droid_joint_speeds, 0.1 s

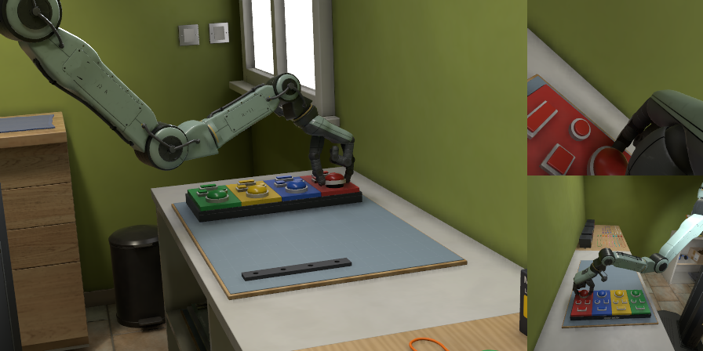R joints -37 35 76 -16 -77 14, 674 394 73, 3 -11 -99, 94 33 0, 29, tips 19 23 149, 19 87 150, 8 54 76, -13 52 68. Torso joints 611. Base. Camera 678 -1611 572, -9 97 -24, 100 8 -5

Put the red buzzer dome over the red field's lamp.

[0.13, -0.07, 0.08, 0.33, 0.07, 0.02, 0.88, 0.000, 0.000, 0.000, 0.000, 0.000, 0.000, 0.000, 0.000, 0.000, 0.000, 0.000, 0.000, 0.001, 0.000, 0.000, 0.00]
